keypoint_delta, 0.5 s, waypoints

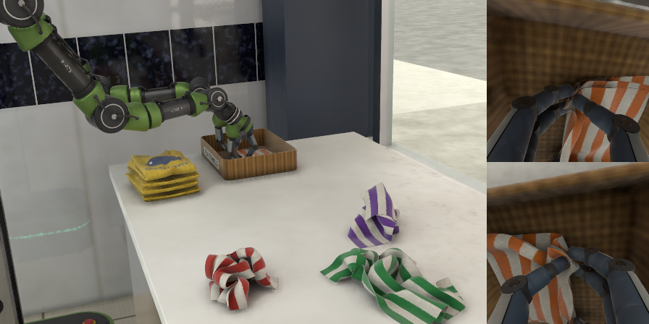R -30 610 1927, 8 99 9, -96 10 -27, 0, tips 0 -7 142, 12 8 143, -12 7 146. L -76 611 2069, 11 99 -2, 94 -10 33, 0, tips 0 13 144, 12 -2 145, -12 -1 146. Base. Camera 644, -2 30 95, 100 5 0

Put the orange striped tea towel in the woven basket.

R507499501535497507453503483t500477504i500520503m500522501 L505498503530498513457503488t500515502i500475501m500474500 B500500500
